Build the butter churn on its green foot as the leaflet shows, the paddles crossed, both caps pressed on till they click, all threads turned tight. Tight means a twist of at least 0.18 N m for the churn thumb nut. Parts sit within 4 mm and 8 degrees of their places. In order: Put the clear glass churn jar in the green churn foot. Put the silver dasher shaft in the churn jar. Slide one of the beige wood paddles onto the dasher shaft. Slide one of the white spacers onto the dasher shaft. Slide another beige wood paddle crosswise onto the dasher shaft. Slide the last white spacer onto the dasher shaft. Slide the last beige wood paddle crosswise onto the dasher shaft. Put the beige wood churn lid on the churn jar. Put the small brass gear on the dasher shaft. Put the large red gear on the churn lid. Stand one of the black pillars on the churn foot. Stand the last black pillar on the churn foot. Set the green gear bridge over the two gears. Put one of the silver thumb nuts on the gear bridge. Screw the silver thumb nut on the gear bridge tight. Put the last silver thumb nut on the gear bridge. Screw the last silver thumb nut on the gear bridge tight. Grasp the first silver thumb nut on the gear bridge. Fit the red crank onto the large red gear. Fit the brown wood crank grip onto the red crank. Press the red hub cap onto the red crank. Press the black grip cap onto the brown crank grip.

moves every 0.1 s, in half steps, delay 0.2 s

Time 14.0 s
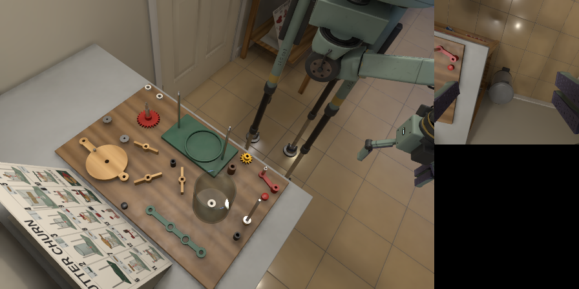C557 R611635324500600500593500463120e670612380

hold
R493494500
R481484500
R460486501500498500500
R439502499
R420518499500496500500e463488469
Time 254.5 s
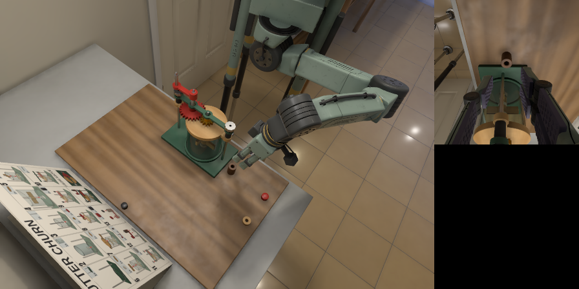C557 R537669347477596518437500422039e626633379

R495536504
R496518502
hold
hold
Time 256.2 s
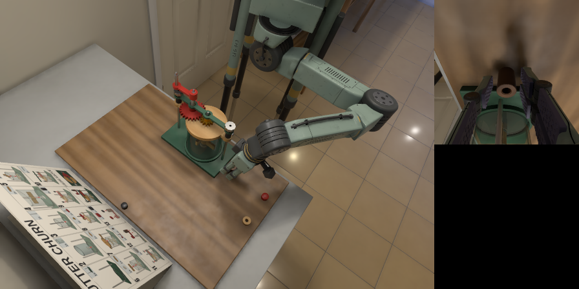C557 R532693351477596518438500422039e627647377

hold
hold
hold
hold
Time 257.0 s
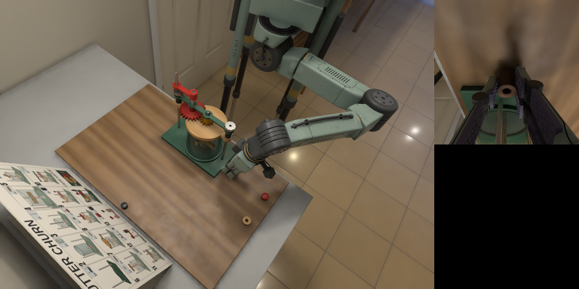C557 R532693351477596518438500422023e627647377

R505460496
R509438494
R514422490e500456504
R516412486e498450503
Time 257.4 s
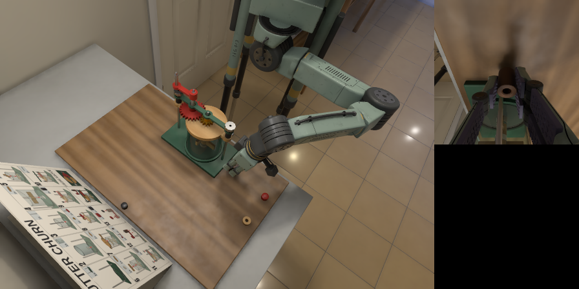C557 R532687351477596518438500422023e627645378

R517402485e495450504
R516398486e490452501
R514402490e487454499
R503402499e482448498
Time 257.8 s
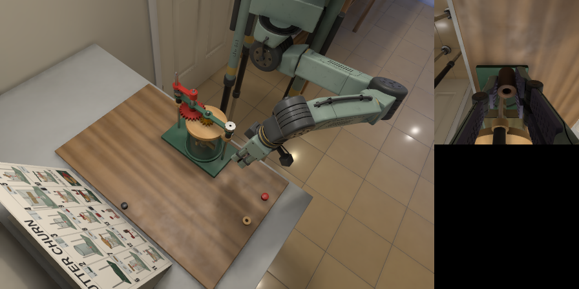C557 R536667348477596518438500422023e626635378

R489400510e476442497
R478410519e473446495
R469418527e471448494
R454438539e469454492
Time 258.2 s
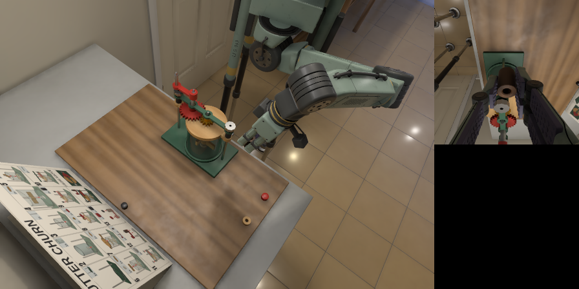C557 R536646348477596518438500422023e623624378

R440454550e465456492
R430460558e460456492
R428462561e454472478
R428462561e445488463
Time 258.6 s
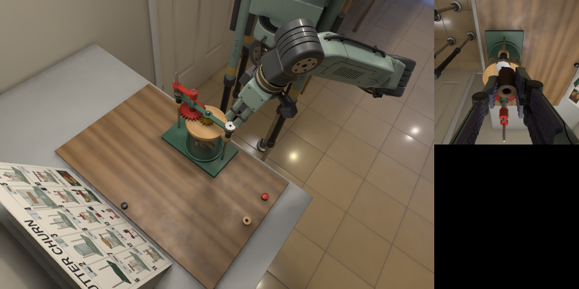C557 R525633358478596518438500422023e616613377

R428464561e436498455
R426472562e427502454
R423478565e423496461
R425488566e423496465
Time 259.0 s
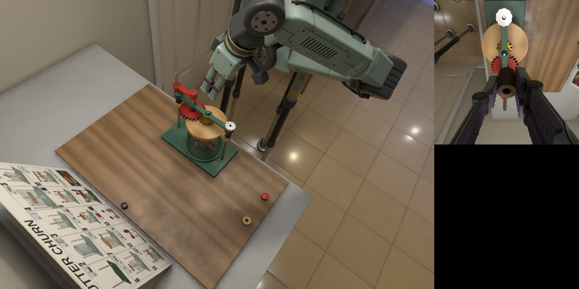C557 R509624371477596518438500422023e604609370

R425498566e420500466
R432506559e421510467
R442508551e432508476
R459508535
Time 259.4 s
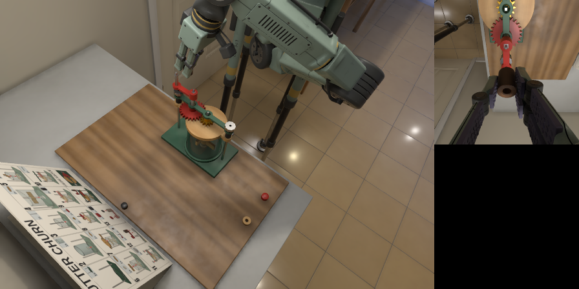C557 R493623385478596518438500422023e587608362

R474506522
R486502510
R495502504
hold
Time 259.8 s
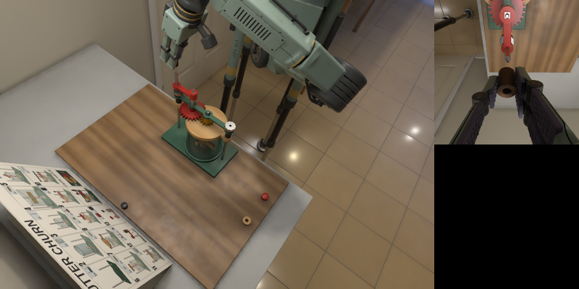C557 R485624392477596518438500422023e576608359

hold
hold
R502502497
R506504494
R507506493
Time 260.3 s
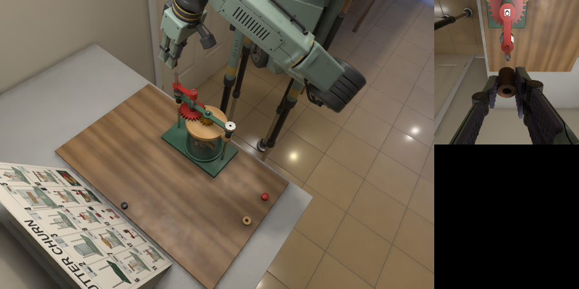C557 R485624392477596518438500422023e575608359

R506506494
R506508494
R506508494
R505508496
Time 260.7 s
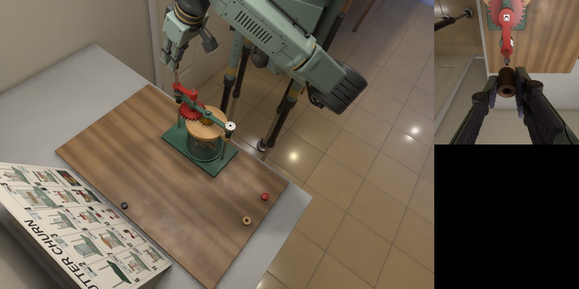C557 R486625391477596518438500422023e577609359

R505508496
R502508497
R501510498
R501510498
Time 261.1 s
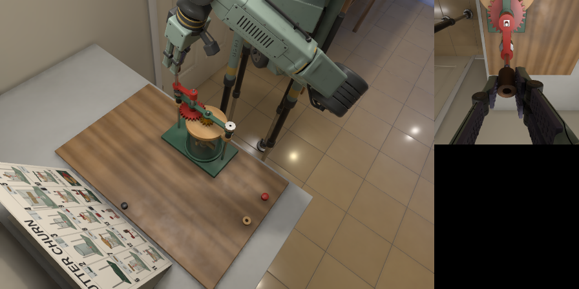C557 R487627390477596518438500422023e578611358

R501510498
R500510500
R499512502
R500510500
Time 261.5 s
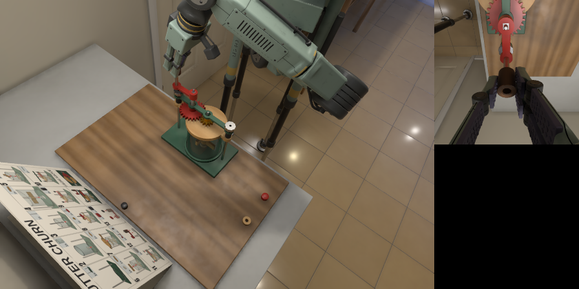C557 R487629390477596518438500422023e579612358

R500510500
R500510500e506500502
R500512500
R500510500
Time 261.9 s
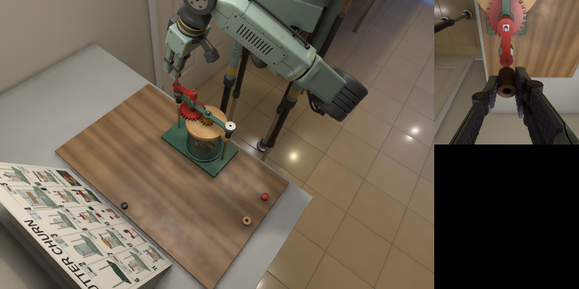C557 R487632390477596518438500422023e579613357

R500510500
R500510500
R500510500
R500510500
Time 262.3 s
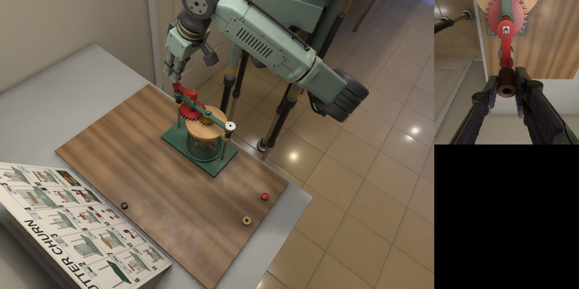C557 R487634390477596518438500422023e580614357

R500510500
R500510500
R500510500
R500510500
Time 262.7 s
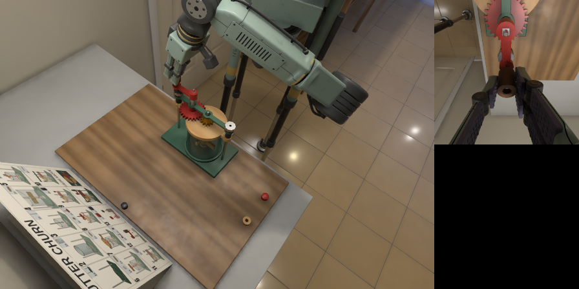C557 R487636390477596518438500422023e580615357

R500510500
R500510500
R500510500
hold
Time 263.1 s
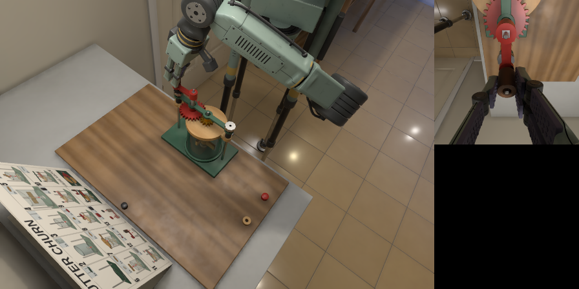C557 R487638390477596518438500422023e580616356

R500502500
hold
hold
R500500500500500500512
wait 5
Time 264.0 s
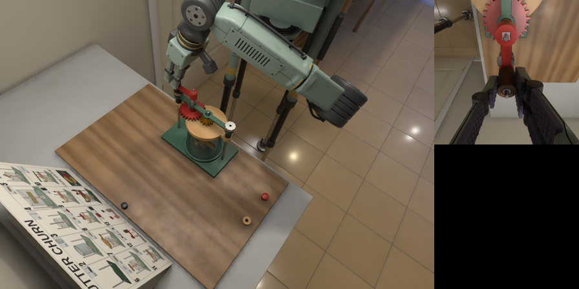C557 R487640390477596518438500422023e581617356

hold
hold
hold
hold
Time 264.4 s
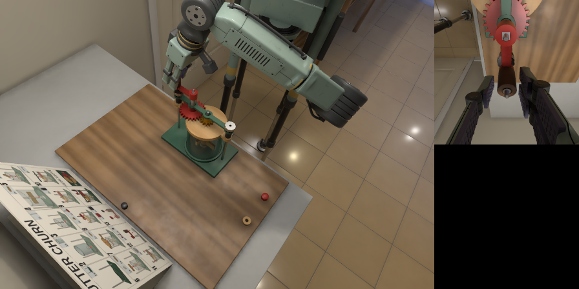C557 R487640390477596518438500422035e581617356

R500490500
R500472500498500496500e495476508
R503452499496500495500e489462514
R505438496496500495500e488458516
R516446486496500495500
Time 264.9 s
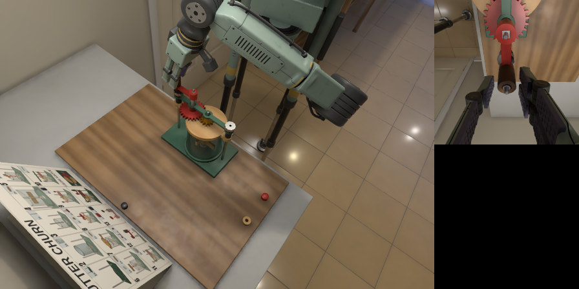C557 R487637390478596518438500422035e580615357

R530468474496500495500
R547490459496500495500
R563512445496500495500e553526503
R574524435496498495500e566536504
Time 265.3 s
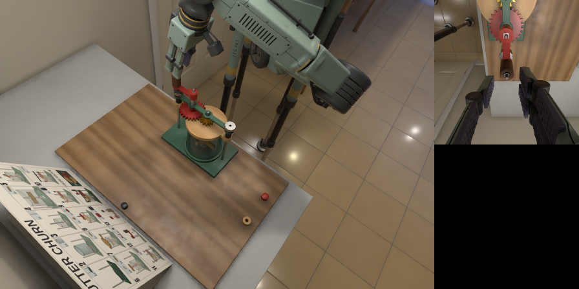C557 R491626387481597515438500422035e580609359

R578528433496498495500e567536509
R579530431497500493500e577520525
R579532431497500493500e582500542
R579532434494498494500e578500545
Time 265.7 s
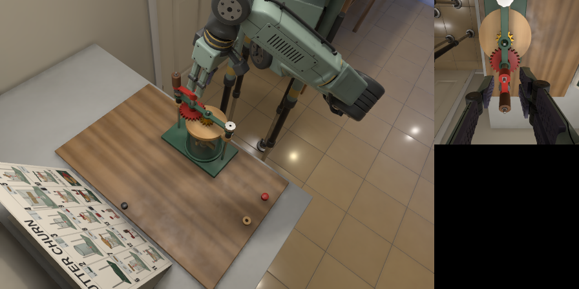C557 R506630374484598512438499421035e593616360

R580534432494498494500e570498546
R574542435496500495500e562506541
R568558441496500495500e554506541
R561572448494498494500e548508537
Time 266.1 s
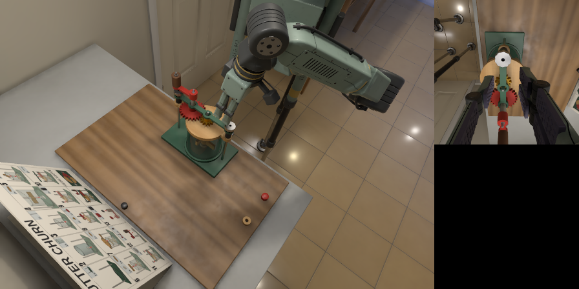C557 R523637359488599509439500421035e609617370

R556578452494498494500e541524526
R552580455494500494500e533532519
R553584453494500494500e532516527
R553582453496500495500e530510528
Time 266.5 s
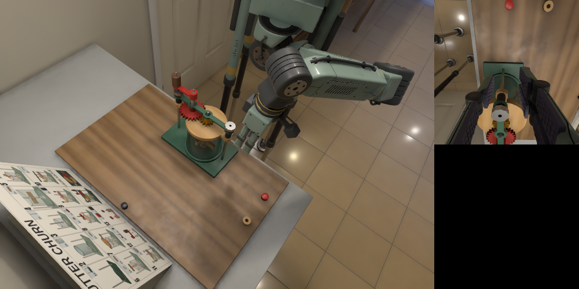C557 R537652348492599507440500420035e620621377

R554580456496500495500
R550580458494498494500
R538574465494498494500
R526560478496500495500e511524505
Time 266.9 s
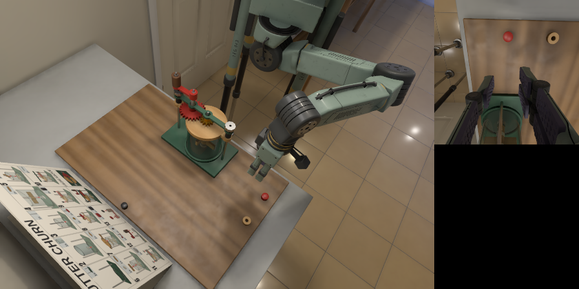C557 R548670338495600504439501421035e627626381

R515544488496500495500e507510504
R506528494495500497500
R501512498497500498500
R500502500
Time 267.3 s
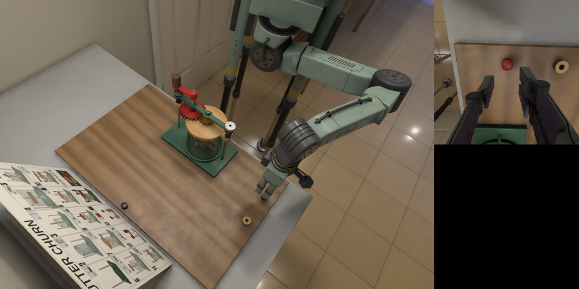C557 R555683332499600502440501420035e629632382

hold
hold
hold
R504512498
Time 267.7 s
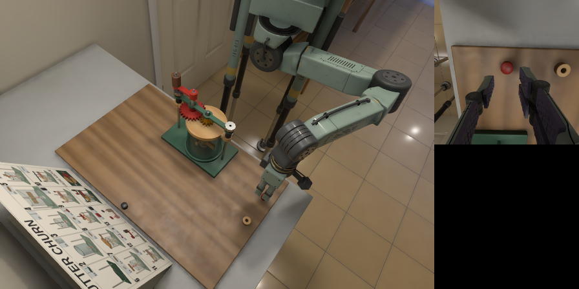C557 R555685332500600500440500420035e629632382

R507526493
R508536491
R506540494
R504534498
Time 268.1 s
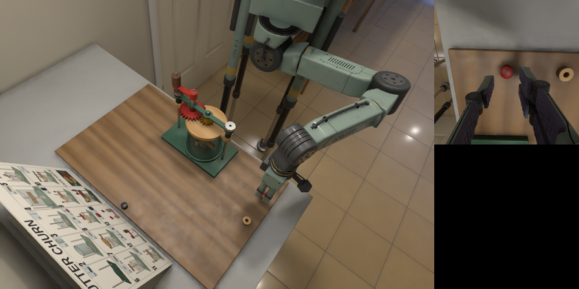C557 R556688331500600500440500420035e630634382

R503522499
R502512501
R500504500
hold
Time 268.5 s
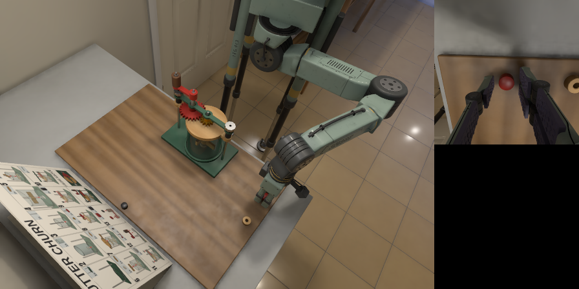C557 R556695331500600500440500420035e630638382

R500500500500500500475
hold
hold
hold
hold
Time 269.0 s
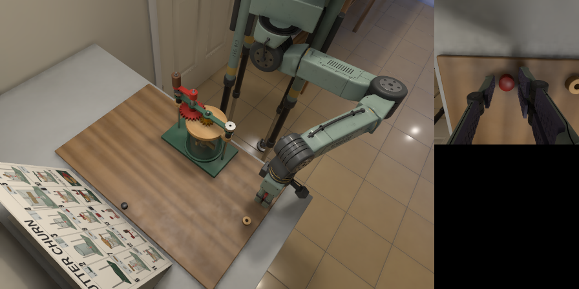C557 R556695331500600500440500420030e630638382

hold
hold
hold
hold
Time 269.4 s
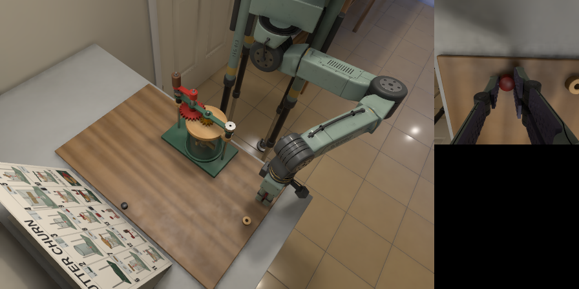C557 R556695331500600500440500420020e630638382

hold
R495482504e497482501
R490460508
R477440518
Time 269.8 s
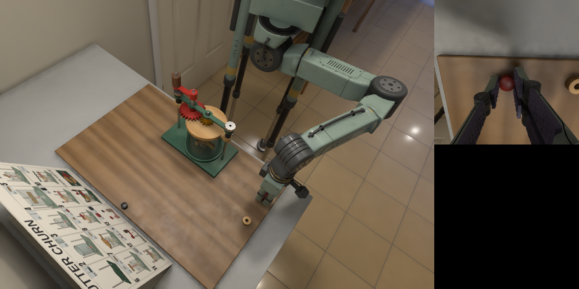C557 R556695331500600500440500420019e630638382

R467430529
R458420537e480456490
R454418539e476448490
R453418541e473448490
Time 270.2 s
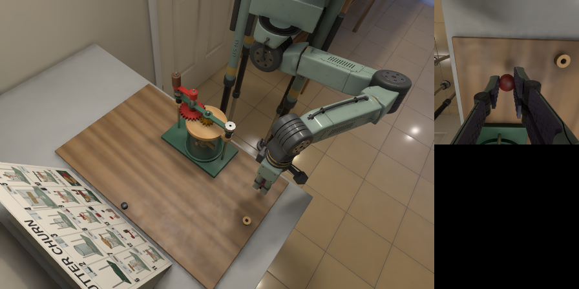C557 R551681336500600500440500420019e629632382

R453418541e470450491
R453416541502502501500e468450491
R451416540e465448492
R450420542e460448492
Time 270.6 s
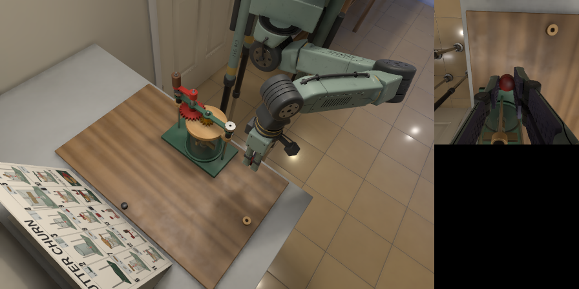C557 R541663344500600500440500420019e623620380

R448424545e458450492
R440438554e454456487
R432454559e445480468
R425464564500502500500e437482465
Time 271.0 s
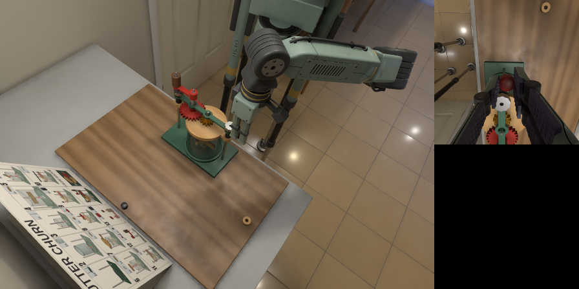C557 R529646354500600500439500421019e615609378

R423470565e431486464
R421470569e423490461
R424470568502502501500e415498456
R431476561e422490470
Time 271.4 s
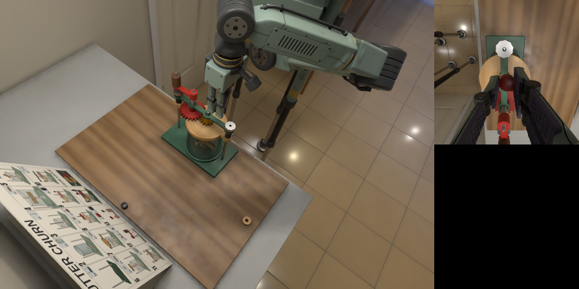C557 R513638368500600499438500421019e601604372

R439482552e428492479
R454490539e440504479
R470498526e460508484
R485502512
